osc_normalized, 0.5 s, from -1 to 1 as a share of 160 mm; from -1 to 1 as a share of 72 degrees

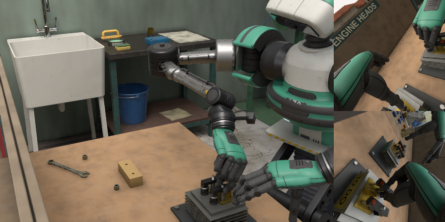R 441 19 901, 39 -3 -92, 23 97 7, 4, tips 15 33 124, 16 59 126, 6 45 63, -10 43 56, -22 42 51. L 503 189 965, 24 -25 -94, -57 75 -35, 96, tips 15 12 123, 21 -106 124, 4 -106 125, -13 -107 122, -28 -104 102. Base. Camera 1060 577 1441, -58 -72 -38, -78 63 -2

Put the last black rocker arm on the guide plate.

[-0.001, 0.001, -0.022, 0.000, 0.000, 0.000, 0.99, 0.000, 0.000, 0.000, 0.000, 0.000, 0.000, 0.000, 0.000, 0.000, 0.000, 0.000, 0.000, 0.000, 0.000, 0.000, 0.000, 0.000, 0.000, 0.000, 0.000, 0.000, -1.00, 0.000, 0.000, 0.000, 0.000, 0.000, 0.000, 0.000, 0.000, 0.000, 0.000, 0.000, 0.000, 0.000, 0.000, 0.000, 0.000, 0.000, 0.000]
